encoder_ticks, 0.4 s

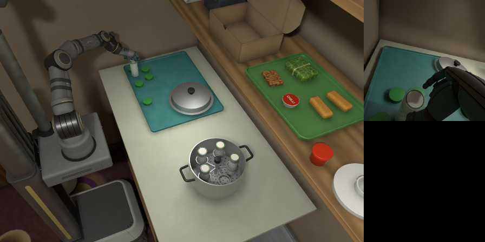R joints -88 54 -47 71 -4 49 107, 438 446 926, 22 31 -93, 81 -58 0, 35, tips 12 6 104, 13 72 105, 6 37 62. Torso joints 518. Base. Camera 192 -879 1952, 24 60 -76, 93 -38 -1
1044,2663,1514,2856,2004,2610,3262,35,12,6,104,13,72,105,6,37,62,518,0,0,2048

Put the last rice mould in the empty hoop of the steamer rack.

1057,2688,1522,2836,2011,2603,3269,24,13,14,104,13,64,105,6,37,62,518,0,0,2048
